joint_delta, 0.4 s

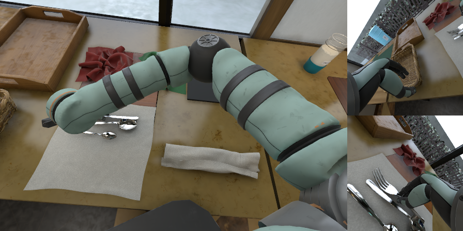R joints 95 22 -87 93 87 -116 155, 515 27 19, -2 -3 -100, 93 -37 0, 2, tips 13 30 104, 18 44 106, 4 45 105. L joints 25 129 -27 140 70 -36 84, 419 349 142, 0 0 -100, -100 -1 0, 34, tips 13 -16 104, 18 -63 105, 3 -62 105. Torso joints 154. Base. Head -23 46. Camera 192 -30 499, 44 -27 -85, -38 -92 10

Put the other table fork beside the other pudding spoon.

R497499499498496503498498t501510497i499492497m499498499 L500500500500500500500499t500499500i500501500m500500500 B500500500 E500500
